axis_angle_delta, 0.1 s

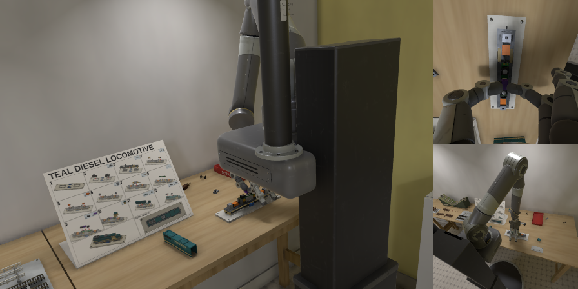R 395 -95 65, -3 0 -100, -100 -9 3, 6, tips 0 -17 158, 30 100 175, 0 12 160, -30 108 170. Base. Camera -531 580 596, 82 -50 -29, -54 -84 -9

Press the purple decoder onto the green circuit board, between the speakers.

position: 0.0 0.0 -0.2; gripper: 0.0; thumb: 0.0 0.7 -0.3; index: 0.0 0.0 0.0; middle: 0.0 -1.0 -0.6; ring: 0.0 0.0 0.0
base: 0.0 0.0 0.0
